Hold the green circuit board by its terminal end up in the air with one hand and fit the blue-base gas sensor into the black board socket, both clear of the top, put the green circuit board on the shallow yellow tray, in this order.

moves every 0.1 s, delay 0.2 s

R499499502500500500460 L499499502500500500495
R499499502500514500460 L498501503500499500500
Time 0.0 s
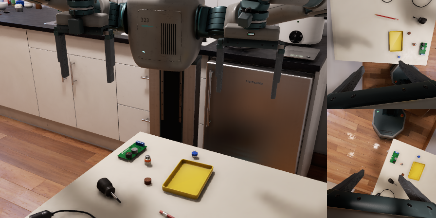C524 R449582485500600500595500469128e399526553 L555587469500600500405500530128e618531524

R499499502500535500460 L495503504500497500495
R500499501500554500460 L492506506500496500500
R500499501500563500460 L490507507500495500491
R500499501499566500474e506488503 L488510508500494500500
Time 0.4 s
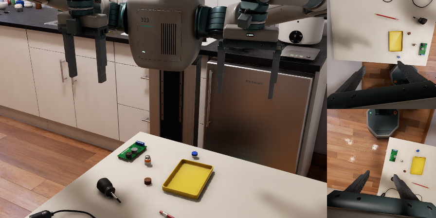C524 R448582485500600500585500447073e399526554 L554587469500600500404500528118e618532524

R499499502499566500500 L486513510500492500490
R499499502500566500500 L483515512500491500500
R499499502500566500500 L482516513500491500488
R499499501500567500500e508488502 L480517513500490500500
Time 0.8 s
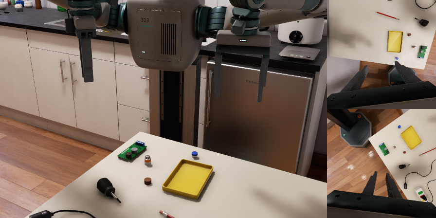C524 R449582485500600500523500403032e400522555 L550592472500600500402500521099e618532523

R499499501499567500500 L480519513500489500489
R499499502499567500500 L479519514500489500500
R499499502500566500500 L479520515500489500488
R500499502500566500500e511487503 L479520514500489500500
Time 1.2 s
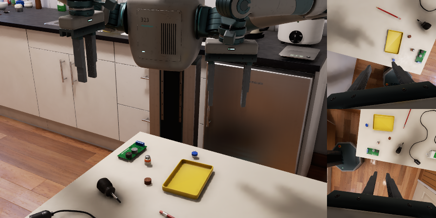C524 R449582485500600500454500411032e402517556 L544597475500600500401500510076e616533521

R499498501500566500500 L479520514500488500489
R500498501499566500500 L480520513500488501500e489501493
R499498502499566500500 L481520513500488501489
R500500503501553499500 L482519512499489500500
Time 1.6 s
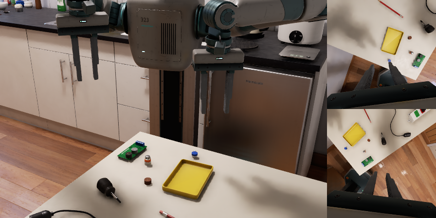C524 R449582485500600501402500481032e405512558 L536606481501600500400501494053e612534519

R500502504504533497500 L483519512500489500494
R501506504506517493500 L485520510500490500500
R502509505508510490500 L486522509500492500500
R502511507510509487500 L487524508500494500500
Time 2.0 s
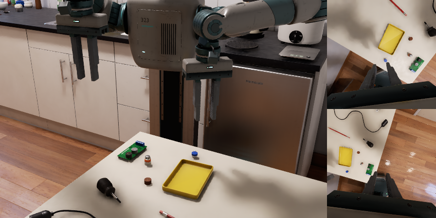C524 R449582486502600503407501538032e407509560 L530613485500600500402500481036e609535517

R503511508512510485500 L489526509
R503512508512510484500 L491527507500498501500
R504512508512510483500 L494527505e493511493
R504512508512510483500 L496525503
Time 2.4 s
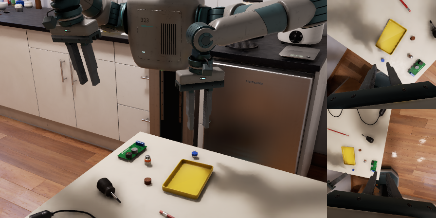C524 R450586487519597513414510549032e403515557 L526622487501600500403501474036e605538514

R503511508513511483500 L498524503
R503510507512510484500 L499521502499500500500
R502509506512510485500 L500517502
R503508506510508487500 L499513501
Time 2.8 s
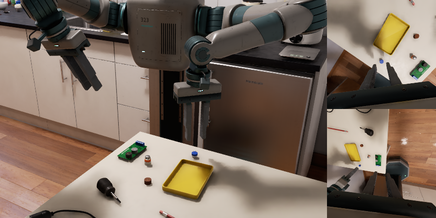C524 R451591489540589523424518562032e397525555 L525631488500600500404500473036e604541512

R502506505508507490500 L499510501
R501503504505504494500 L500508501
R500501502502502497500e502506497 L500504501
hold
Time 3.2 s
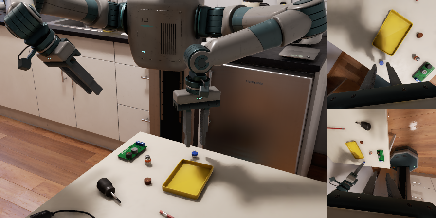C524 R452593491555578528433521571032e392534554 L525636488500600500404500473036e603544511

hold
hold
hold
hold
R500499502
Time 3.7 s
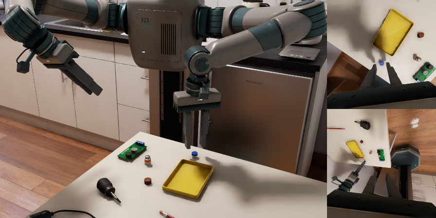C524 R452594491557577529434522572032e391535554 L525637488500600500404500473036e603545511

R500499503 L499498502
hold
R499498503
hold
hold
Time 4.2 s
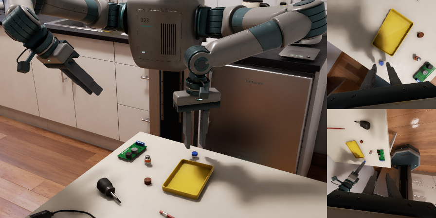C524 R452594491557577529434522572032e391535554 L525637488500600500404500473036e603545511

hold
L500504500
L500509499
L500514499
L500515499
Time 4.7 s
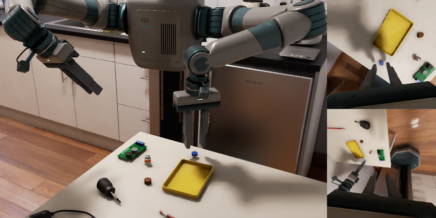C524 R452593491557577529434522572032e391534554 L525637488500600500404500473036e603545511

L500514500
L500511501500500500500
L500506502
L500503502
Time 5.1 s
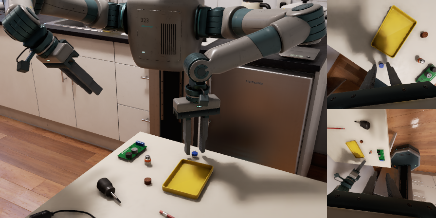C524 R452593491557577529434522572032e391534554 L525642487500600500404500473036e603548510

hold
L500499501500500500464
hold
hold
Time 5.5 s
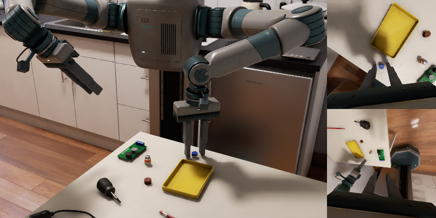C524 R452593491557577529434522572032e391534554 L525644487500600500404500473036e603549510

hold
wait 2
R501501502502502497500 L499493501e496495499
R502503503504503495500 L499486501e497492500
R503505504507506491500 L497476502e497487501
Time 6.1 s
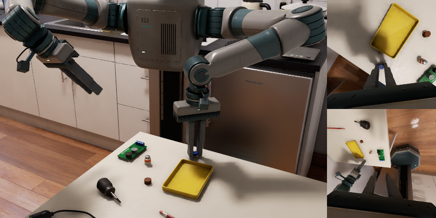C524 R452593491557577529434522572032e391534554 L525644487500600500404500473018e603549510

R504507505509508489500 L494470503500501500500e496486501
R505508505510509486500 L489466504500504500500e492484500
R506508505511510485500 L482464505500507500500e487483498
R506508505512510484500 L474465507500511500500e479483495
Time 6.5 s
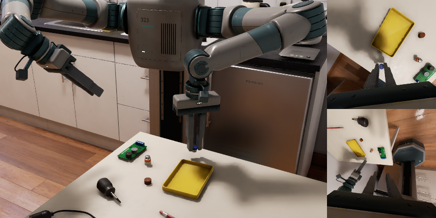C524 R453595492563572530439522576032e388539554 L525639487500600500404500473018e603545510

R506508505512510484500 L467466508500515499500e471483492
R506509505512510484500 L462468510500517499500e466483491
R505508504512510484500 L459468510500517500500e464484491
R506507503512510484500 L458469511500517500500e463485492
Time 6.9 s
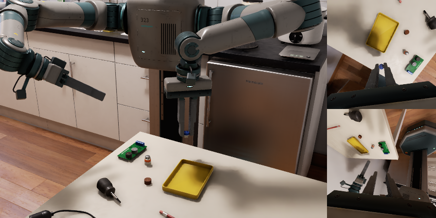C524 R456598493580552530454521586032e383550556 L517626489500600500401500485018e597539510

R506506503512510485500 L459470511500517500500e463486493
R507506503512511485500 L460470510500517500500e463486495
R506505503512511484500 L463471509500516500500e465487496
R506505502512511484500 L465473509500515501500e468489497
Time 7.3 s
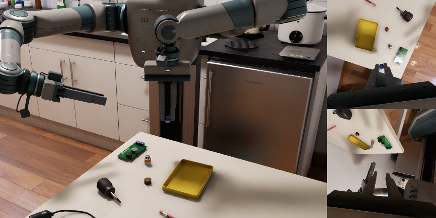C524 R458601494591532526468515594032e377561558 L502615493500600500400500506018e585533507

R507504502511510485500 L469477509500513500500
R514506503510509487500 L475481507500511500500
R521508505508507489500 L481485506500509500500
R532507506505505492500 L489490504
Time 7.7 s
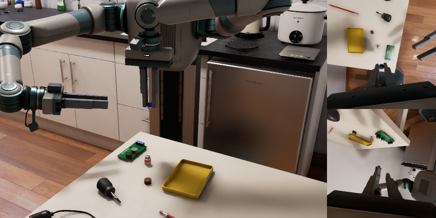C524 R460603494598511516483506598032e372571562 L490606496500600500403500524018e573528507

R539504506
R537502506501501499500
R529500505 L501499500
R516500503
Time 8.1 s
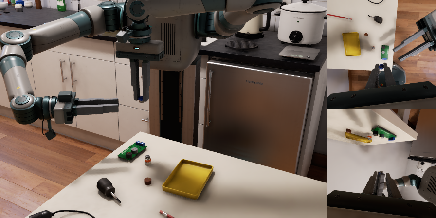C524 R469606496599500510490500599032e372579564 L485602497501600500405501532018e569526506

R507499502
hold
hold
hold
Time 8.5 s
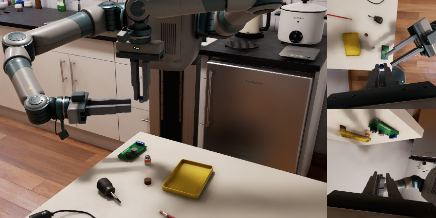C524 R477606496600500510490500600032e373580562 L485602497500600500405500532018e569526506

hold
hold
R501499500 L501500501
L502500501
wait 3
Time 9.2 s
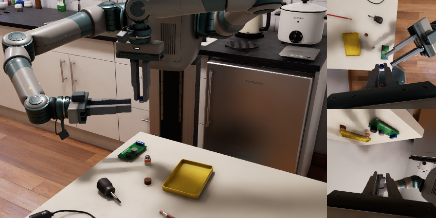C524 R477606496600500510490500600032e374580562 L485602497500600500405500532018e569527506

hold
R508499502
R516499503
R522499504
R523500504
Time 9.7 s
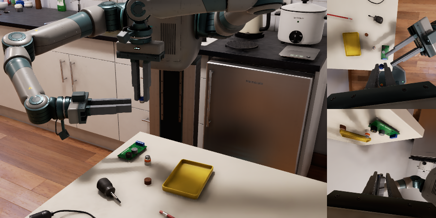C524 R477606496600500510490500600032e374580562 L485603497500600500405500532018e569527506

R520500504
R517500504
R511499503499500500500
hold
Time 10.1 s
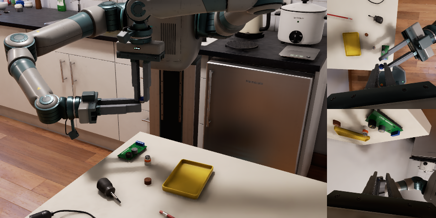C524 R485606497599500510490500599032e376580560 L485603497500600500405500532018e569527506

hold
R500499501500500500468
hold
hold
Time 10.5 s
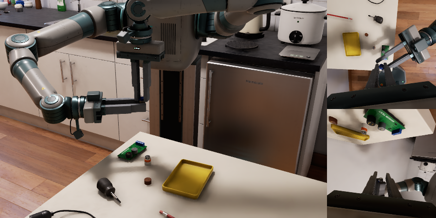C524 R488606497599500510490500599032e377581560 L485603497500600500405500532018e569527506

hold
hold
hold
L500499501500500500526
hold
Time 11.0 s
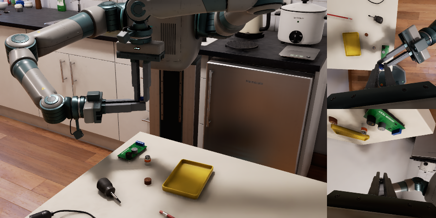C524 R488606497599500510490500599014e377581560 L485603497500600500405500532018e569527506

hold
hold
L500496501
L500490502
L500482502
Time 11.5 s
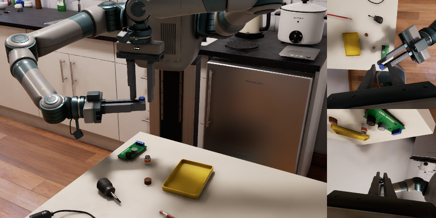C524 R487606497599500510490500599014e377581560 L485603497500600500405500532044e569527506

L500474501
L500473501
L501476501e498489505
R498499498 L500484502500502500505
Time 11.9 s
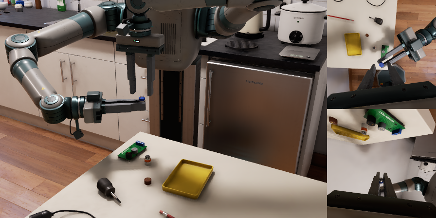C524 R487606497599500510490500599014e377581560 L485596497500600500405500532044e569524507

R493497492 L498491503500504500500
R485496483e510495491 L495497506500508500515
R477495473e514495489 L492501508500513500500
R471494467e519497485 L492512510500514500506
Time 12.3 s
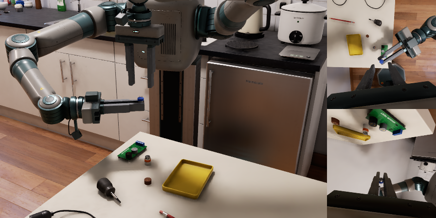C524 R486606496599500510490500599014e377581559 L484591498500600500406500535060e569521509

R469493465500500501500e521501485 L492528509500513501500
R473493469e522502485 L494545507500510501500
R479494475 L497556504
R487495483488500498500 L499561503
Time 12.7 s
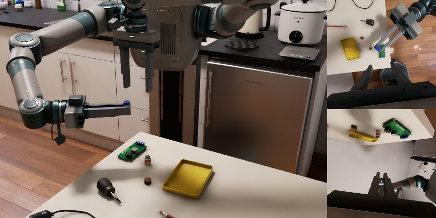C524 R476605484599500511489500599014e382579555 L482597500500600500413500549066e567523508

R493497492468500496500 L501563502e494534488
R498499498449500494500 L500561502e494531490
R500499501439500493500 L500556502e493531491
R500499502437500492500 L500548502
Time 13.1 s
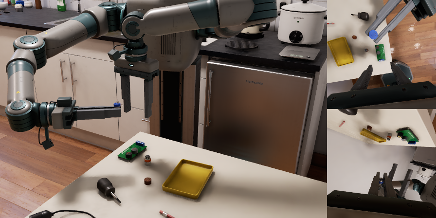C524 R471603478599500511489522597014e387580552 L481619501500600500415500552066e565535503

R500499501436500492500 L500537501
R500499501436500492500 L501524501
R501499502436501492500 L501512501
R500499502436500492500e504515502
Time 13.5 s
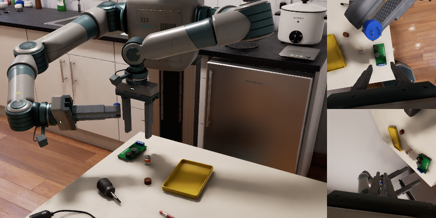C524 R471603478599501511493578562014e387586554 L481634501500600500414500552066e563544501

R500499502436500492500
R500499501436500492500
R501499501436500492500
R501499501435500492500
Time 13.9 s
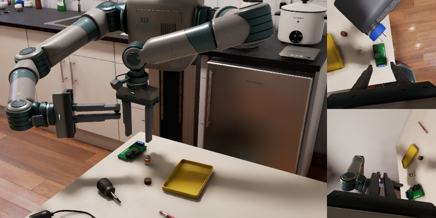C524 R471603479600500510502598480014e387591555 L481637501499600500415499552066e563546500

R501499502435500492500
R501499502436500492500
R500498501436500492500e510512499
R500499501447500494500 L500499501
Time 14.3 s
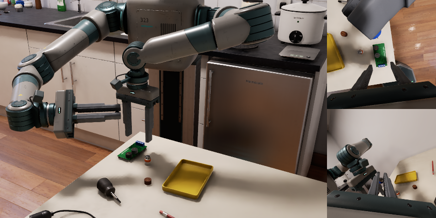C524 R471604478600500510508555417014e388597556 L481637501499600500414499552066e563546500

R500498501468500496500
R501499502
hold
R501499502499500500500
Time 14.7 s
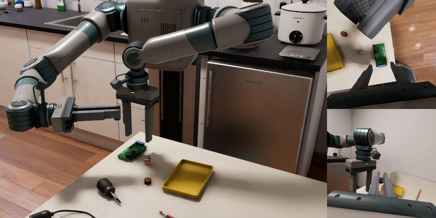C524 R471603478600499510510502401014e390601556 L481637501499600500414499552066e563546500

hold
hold
R500499501 L500505501
L500512501500500499500
L501517501
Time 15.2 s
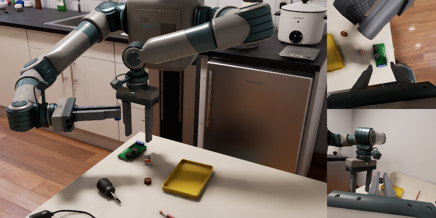C524 R471603479600499510510500400014e390601556 L481637501499600500414499552066e563546500

L501517500
L501516500
L500514501
hold
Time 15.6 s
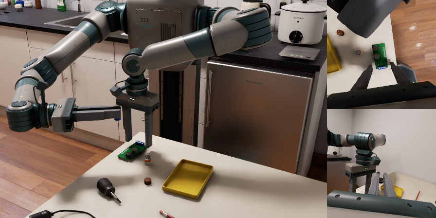C524 R471603478600499510510500400014e390601556 L481643501500600500414500552066e562549500

L500503501
hold
L500499501499500500460
L500499501500500500460
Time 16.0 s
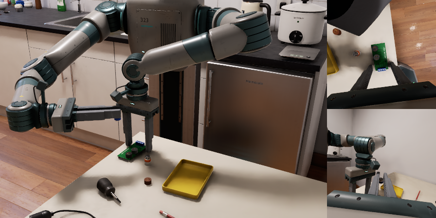C524 R471603478599499510510500400014e390601556 L481646501500600500414500552066e562552499

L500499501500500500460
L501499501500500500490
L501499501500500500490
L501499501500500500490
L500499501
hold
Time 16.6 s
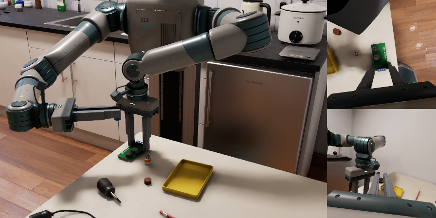C524 R471603478600499510510500400014e390601556 L481646501500600500414500552047e562552499

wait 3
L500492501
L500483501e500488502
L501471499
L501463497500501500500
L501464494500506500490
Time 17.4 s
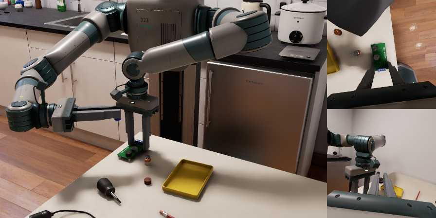C524 R471604478599499510510500401014e390601556 L481644501500600500414500552047e562550500

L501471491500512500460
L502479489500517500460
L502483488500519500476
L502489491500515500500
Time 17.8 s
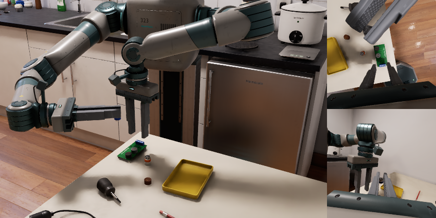C524 R471603479600499510510500400014e390601556 L481632499500600500418500557024e564544501

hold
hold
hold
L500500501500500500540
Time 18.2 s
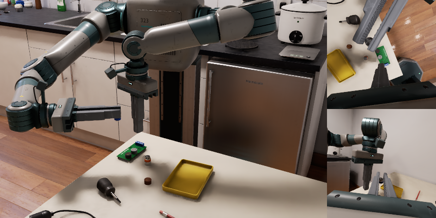C524 R471603478600499510510500400014e390602556 L482628495500600500429500570000e565543501

L500503503500497500540
L500507506500494500540
L499513509500490500535
L498518511500487500500
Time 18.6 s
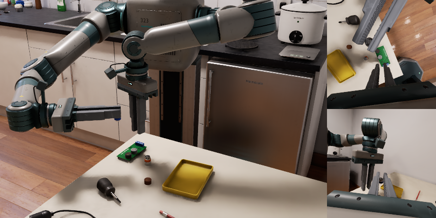C524 R471603478599499510510500400014e390602556 L482628495500600500429500571031e565543501

L498519511499486500500
L498519510499486500500
L499517508500490500500
L500517506
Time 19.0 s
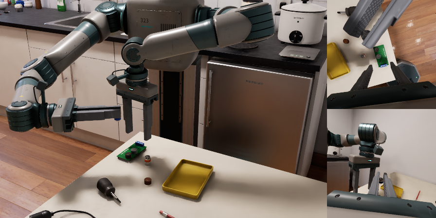C524 R471603478600499510510500400014e390602556 L481634498500600500420500560066e564546501

L500516503
L500516502
L500516501
L500514501
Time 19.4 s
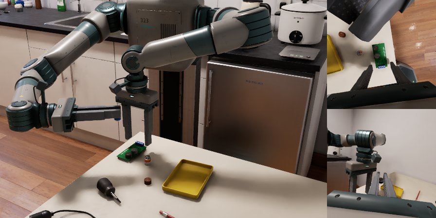C524 R471603478600499510510500400014e390602556 L481640500500600500415500553066e562549500

L500509501
hold
L501501501
L501500501500500500460
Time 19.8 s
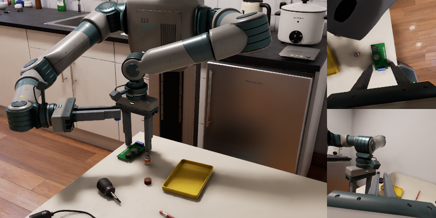C524 R471603478600499510510500400014e390602556 L481645500500600500415500553066e562552499

L501499501500499500460
L500499501500499500460
L500499501500500500490
L500499501499500500490
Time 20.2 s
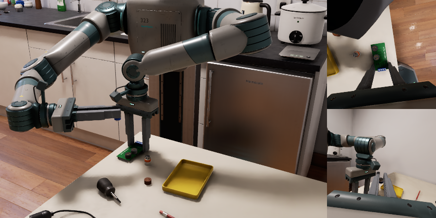C524 R471603478600499510510500400014e390602556 L481646500500600500415500553047e562553499

L500499501499500500490
hold
hold
hold
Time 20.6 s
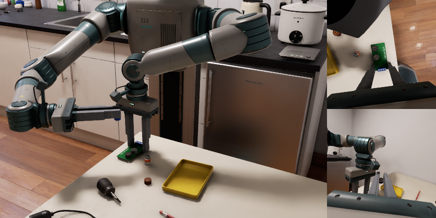C524 R471603478600499510510500400014e390602556 L481646500500600500415500553047e562552499

hold
L501490501e500493501
L501480500e501487502
L501466498500501500500e504481503
L501458495500503500500e505479504
L502462492501510500500
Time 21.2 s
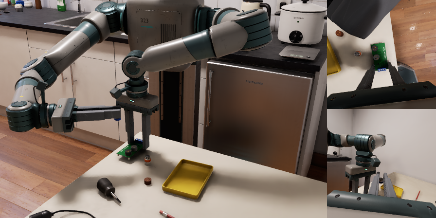C524 R471604478599499510510500401014e390602556 L481642500500600499415500552047e562550500

L502471489501516500500
L502480487500521500500
L502483486500523500500
L503485486500524500500
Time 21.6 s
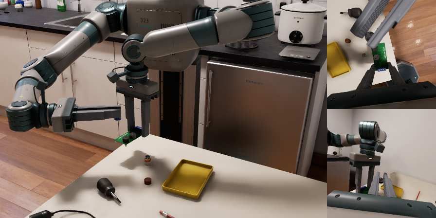C524 R471603478600499510510500400014e390602556 L481630497500600501422500563047e564544501

L503485486500524500500
L503485487500521500500
L502484488499517500500
L502483491499510500500e500492502
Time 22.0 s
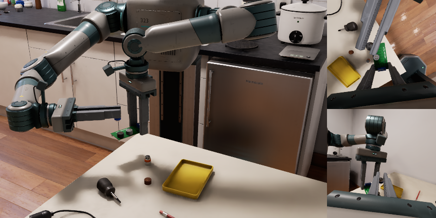C524 R471603478600499510510500400014e390602556 L482625492500600501444499583047e566543501

L501482495
L501486499
hold
L500497501
